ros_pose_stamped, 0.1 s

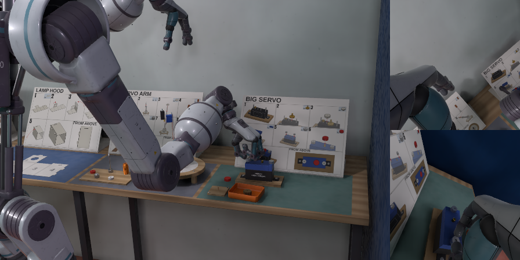R 667 -356 82, 0 1 -100, -13 -99 -1, 2, tips 24 41 132, 27 74 135, 9 55 86. L 636 -94 513, 0 0 -100, -100 0 0, 119, tips 21 14 152, 30 -130 154, 6 -130 154. Base. Camera -726 -1016 704, 80 51 -31, 52 -85 -5
right_pose: {position: {x: 0.6667, y: -0.3565, z: 0.0816}, orientation: {x: -0.998, y: 0.065, z: 0.001, w: 0.006}}
right_gripper: {position: 0.0023}
right_thumb: {thumb_x: 0.0235, thumb_y: 0.0415, thumb_z: 0.1324}
right_index: {index_x: 0.0274, index_y: 0.0736, index_z: 0.1349}
right_middle: {middle_x: 0.0090, middle_y: 0.0547, middle_z: 0.0861}
left_pose: {position: {x: 0.6363, y: -0.0943, z: 0.5128}, orientation: {x: -0.707, y: 0.707, z: 0.001, w: 0.000}}
left_gripper: {position: 0.1190}
left_thumb: {thumb_x: 0.0214, thumb_y: 0.0135, thumb_z: 0.1519}
left_index: {index_x: 0.0299, index_y: -0.1296, index_z: 0.1536}
left_middle: {middle_x: 0.0058, middle_y: -0.1302, middle_z: 0.1545}
base: {forward: 0.0000, left: 0.0000, turn_left: 0.000}

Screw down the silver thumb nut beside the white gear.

right_pose: {position: {x: 0.6670, y: -0.3563, z: 0.0821}, orientation: {x: -0.998, y: 0.056, z: 0.005, w: 0.003}}
right_gripper: {position: 0.0000}
right_thumb: {thumb_x: 0.0248, thumb_y: 0.0426, thumb_z: 0.1315}
right_index: {index_x: 0.0274, index_y: 0.0715, index_z: 0.1344}
right_middle: {middle_x: 0.0090, middle_y: 0.0548, middle_z: 0.0853}
left_pose: {position: {x: 0.6364, y: -0.0944, z: 0.5129}, orientation: {x: -0.707, y: 0.708, z: 0.001, w: 0.000}}
base: {forward: -0.0001, left: -0.0001, turn_left: 0.000}
